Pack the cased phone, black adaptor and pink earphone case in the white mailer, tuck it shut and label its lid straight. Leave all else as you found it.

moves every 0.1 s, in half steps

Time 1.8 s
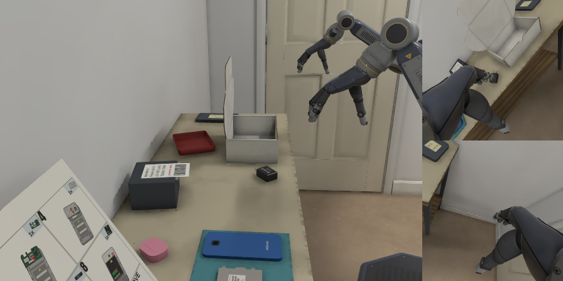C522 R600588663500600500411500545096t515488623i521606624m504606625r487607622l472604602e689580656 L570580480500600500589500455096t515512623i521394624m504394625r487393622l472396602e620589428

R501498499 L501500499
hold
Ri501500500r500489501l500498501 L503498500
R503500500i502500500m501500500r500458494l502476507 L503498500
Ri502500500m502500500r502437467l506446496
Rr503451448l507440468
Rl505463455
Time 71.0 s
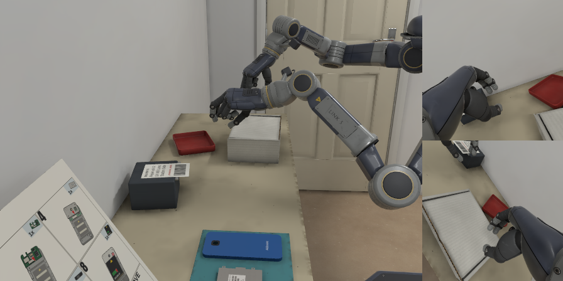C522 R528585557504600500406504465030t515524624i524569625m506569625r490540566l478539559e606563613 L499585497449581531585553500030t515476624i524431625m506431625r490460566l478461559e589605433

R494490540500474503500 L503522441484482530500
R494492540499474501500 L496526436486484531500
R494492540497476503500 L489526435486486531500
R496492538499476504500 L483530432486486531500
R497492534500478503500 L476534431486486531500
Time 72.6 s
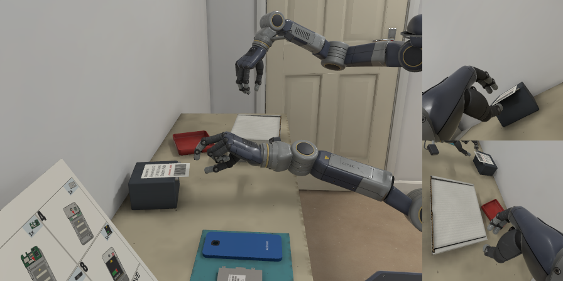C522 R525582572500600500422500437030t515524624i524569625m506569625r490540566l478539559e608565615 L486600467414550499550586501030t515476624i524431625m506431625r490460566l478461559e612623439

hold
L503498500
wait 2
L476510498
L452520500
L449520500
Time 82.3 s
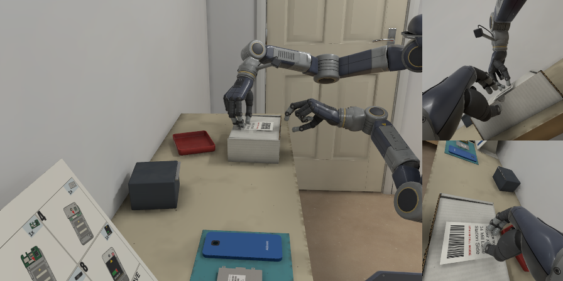C522 R516602543509599487436496423023t516529624i524569625m506565624r490541564l478540558e595573597 L554603536418556515554583486028t515475624i524432625m506432625r490460566l479461559e615626451

L499560499503500483500e524508493
L483550503504500487500e507502496
R504508499 L477532503
R517508497 L484514501500500497500
R531508494
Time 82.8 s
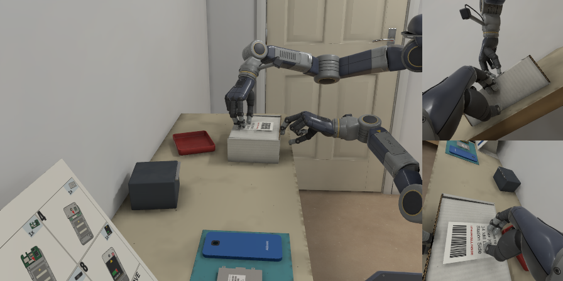C522 R518602543509599487436496423025t514528624i524569625m506567624r490541564l479539559e596574598 L551613537423561516560579488027t514475624i524432625m506433625r490460566l479461559e617627450

R538508493r500500501
R538510493
R538510490m500501500e520512520 Lm500498501
R538510490
R540510492
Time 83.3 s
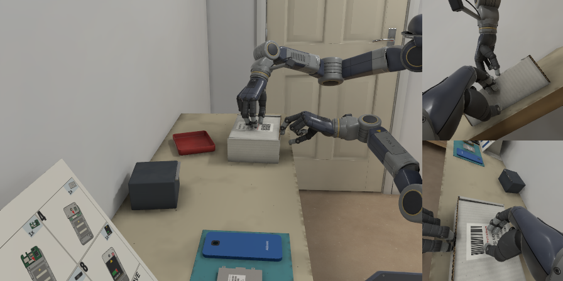C522 R527602541509599487436496423026t514528624i524569625m506568624r491541565l479539559e601577604 L551613537423561516560579488027t515475624i524432625m506433625r490460566l479461559e617627450

R540510492 Lm500497501
R540510492 Li500499501
R535508490
R523498494 L504498496
R510484496 L514494494i500498500m500497501
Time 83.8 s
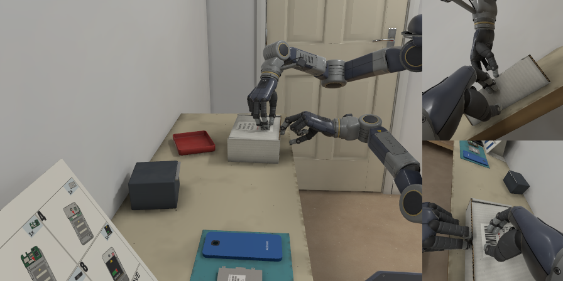C522 R535602540509599487436496423028t514526624i524569625m506569625r491541565l479539559e605580607 L551613536423562516560579488029t515475624i524432626m506431626r490460566l479461559e618627450

R503466497 L527486493i500499500
R504458499t501498500r500500501l500500501e490474501 L537480492m500501500
R504472499e494480503 L527486493i500501499
Rt500499500
Lm500501499
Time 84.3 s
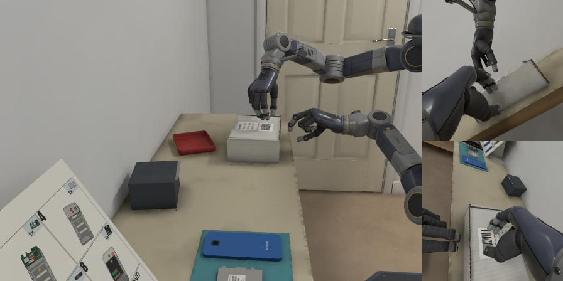C522 R535595540510599487436496423030t515524624i524569625m506569625r491541566l479539560e604576607 L556610535423562516560579488028t515475624i523432625m506431626r490460566l479461559e621628450

hold
R503494500t500496500i500505500m500505500 L500494494t500504500i500495501m500496500
R506478517501504501500t500487500i500513500m500513500 L494478469499498499500t500513500i500487500m500487500
R507462538504508501500t500480500i500520500m500520500 L483460441499498496500t501520500i500480500m500480500
R510458561506512503500t500482500i500517500m500517500 L469452421500496494500t501519500i500482500m500482500
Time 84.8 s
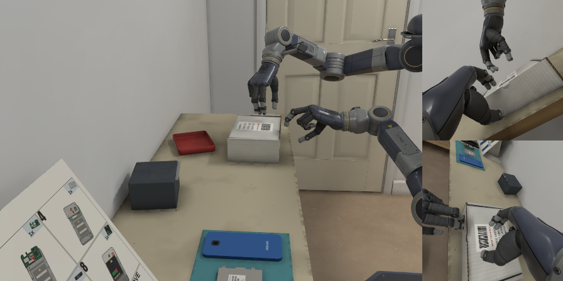C522 R536590546508599489433497425062t515509625i524585626m506586625r491541566l479539560e605574609 L553604527424564514562577488060t515490625i524415625m506416625r490460566l479461559e624629448

R511458576507516504500 L461450412500496492500m500489500e516502479
R512462589510518504500e537474540 L455450409499494490500t500505500e489494477
R512466592510518504500e539474537 L452450409499494490500e469488477
R511468591508518506500e539480534 L452454412499494490500e456484473
R512472586510518504500 L454456414499494490500
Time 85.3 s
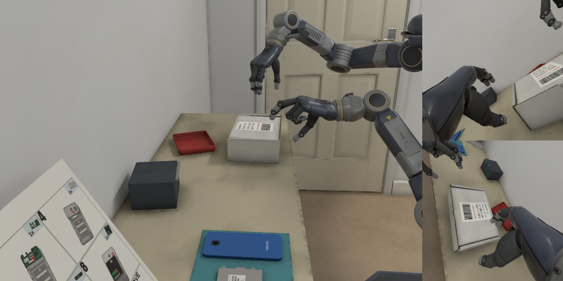C522 R538581568503600495423499437075t515501624i524591625m506592625r491541566l479539560e615568619 L542593505429570510569571490075t515498625i524409626m506408625r490460566l479461559e621627442

R512476578510516504500 L458460423499494490500
R510480561507514504500 L465468436499496490500
R506488534504508501500 L480480463
R504496510
R503498500
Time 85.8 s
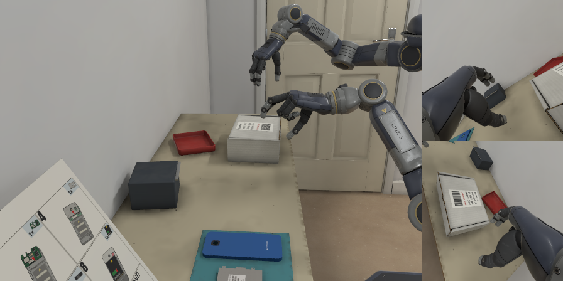C522 R540577582500600500417500445075t515501624i524591625m506592625r491541566l479539560e621566623 L534586491434575508574567491075t515498625i524408626m506408625r490460566l479461559e612622436

L501500499
hold
hold
hold
hold
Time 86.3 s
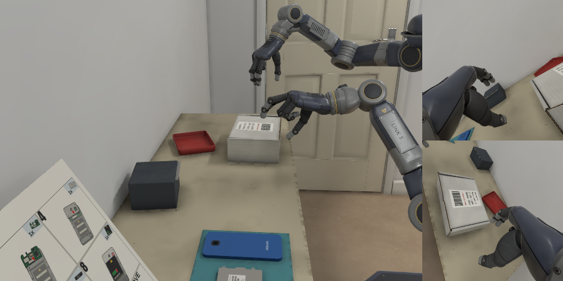C522 R540577582500600500417500445075t515501624i524591625m506592625r491541566l479539560e621566623 L534586491434574508574567491075t515498625i524408626m506408625r490460566l479461559e612623436

hold
hold
hold
hold
hold
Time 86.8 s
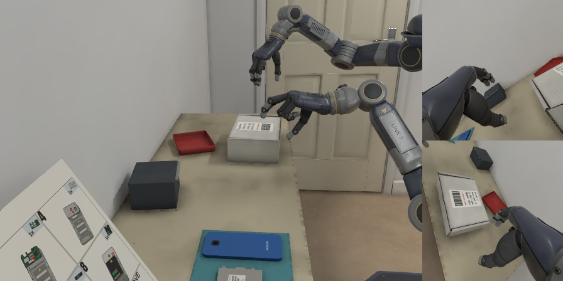C522 R539577582500600500417500445075t515501624i524591625m506592625r491541566l479539560e621566623 L534586491434574508574567491075t515498625i524408626m506408625r490460566l479461559e612623436

done
